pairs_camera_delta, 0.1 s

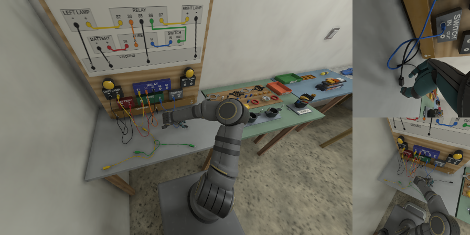R 55 45 807, 50 62 61, 11 -74 67, 19, tips 13 18 104, 13 61 105, 5 37 63. Base. Head -15 48. Camera 669, 0 -67 -74

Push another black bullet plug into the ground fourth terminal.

position x=+3 y=+7 z=+16 rotation rx=-0.2 ry=+0.3 rz=+0.4 grip=-5 thumb thumb_x=+0 thumb_y=+3 thumb_z=+0 index index_x=+0 index_y=-5 index_z=+0 middle middle_x=+0 middle_y=+0 middle_z=+0 | base forward=+0 left=+0 turn_left=+0.0 | head pan=+0.1 tilt=+0.0
